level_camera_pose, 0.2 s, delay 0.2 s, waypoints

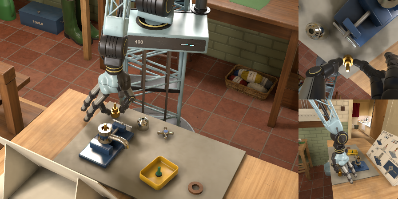R -86 1100 1308, 0 100 0, -96 0 -27, 27, tips 0 -27 175, 30 110 168, 0 23 177, -30 111 168. Base. Camera 1144, 2 63 78, 100 -4 0
R479775577500600500404500473027t500500500i500500500m500500500r500500500 B500500500

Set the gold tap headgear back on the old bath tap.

R479769577500600500411500455013t500518494i500497502m500473488r500497502
